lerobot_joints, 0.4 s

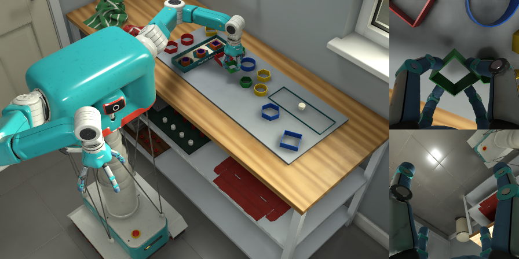R joints 108 66 -71 96 -64 105 148, 431 -241 387, 0 0 -100, 0 100 0, 126, tips 0 -73 123, 72 0 123, 0 72 123, -72 0 123. L joints -53 58 52 113 -102 94 60, 111 641 90, 0 0 -100, 25 97 0, 45, tips 0 30 122, 29 0 123, 0 -29 122, -30 0 122. Torso joints 416. Base. Camera 1206 -560 1459, -50 44 -75, 67 74 -2
{"right_j1.pos": 108.2, "right_j2.pos": 66.4, "right_j3.pos": -70.5, "right_j4.pos": 96.3, "right_j5.pos": -63.6, "right_j6.pos": 105.4, "right_j7.pos": 147.9, "right_grip.pos": 100, "right_thumb_x.pos": 0.0, "right_thumb_y.pos": -72.6, "right_thumb_z.pos": 123.2, "right_index_x.pos": 72.4, "right_index_y.pos": 0.0, "right_index_z.pos": 123.3, "right_middle_x.pos": 0.0, "right_middle_y.pos": 72.4, "right_middle_z.pos": 123.3, "right_ring_x.pos": -72.4, "right_ring_y.pos": 0.0, "right_ring_z.pos": 123.3, "left_j1.pos": -52.9, "left_j2.pos": 57.6, "left_j3.pos": 52.0, "left_j4.pos": 113.2, "left_j5.pos": -102.4, "left_j6.pos": 93.9, "left_j7.pos": 59.5, "left_grip.pos": 36, "left_thumb_x.pos": 0.0, "left_thumb_y.pos": 29.7, "left_thumb_z.pos": 122.3, "left_index_x.pos": 29.1, "left_index_y.pos": 0.0, "left_index_z.pos": 122.6, "left_middle_x.pos": 0.0, "left_middle_y.pos": -29.1, "left_middle_z.pos": 122.5, "left_ring_x.pos": -29.7, "left_ring_y.pos": 0.0, "left_ring_z.pos": 122.2, "t1.pos": 416.3, "forward.pos": 0.0, "left.pos": 0.0, "turn_left.pos": 0.0}

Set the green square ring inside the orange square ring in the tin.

{"right_j1.pos": 108.2, "right_j2.pos": 66.4, "right_j3.pos": -70.5, "right_j4.pos": 96.3, "right_j5.pos": -63.6, "right_j6.pos": 105.4, "right_j7.pos": 147.9, "right_grip.pos": 100, "right_thumb_x.pos": 0.0, "right_thumb_y.pos": -72.5, "right_thumb_z.pos": 123.2, "right_index_x.pos": 72.3, "right_index_y.pos": 0.0, "right_index_z.pos": 123.3, "right_middle_x.pos": 0.0, "right_middle_y.pos": 72.3, "right_middle_z.pos": 123.3, "right_ring_x.pos": -72.3, "right_ring_y.pos": 0.0, "right_ring_z.pos": 123.3, "left_j1.pos": -57.3, "left_j2.pos": 48.0, "left_j3.pos": 60.5, "left_j4.pos": 105.8, "left_j5.pos": -104.4, "left_j6.pos": 96.3, "left_j7.pos": 45.3, "left_grip.pos": 24, "left_thumb_x.pos": 0.0, "left_thumb_y.pos": 22.5, "left_thumb_z.pos": 119.9, "left_index_x.pos": 17.9, "left_index_y.pos": 0.0, "left_index_z.pos": 119.1, "left_middle_x.pos": 0.0, "left_middle_y.pos": -18.1, "left_middle_z.pos": 119.1, "left_ring_x.pos": -18.6, "left_ring_y.pos": 0.0, "left_ring_z.pos": 118.8, "t1.pos": 416.0, "forward.pos": 0.0, "left.pos": 0.0, "turn_left.pos": 0.0}
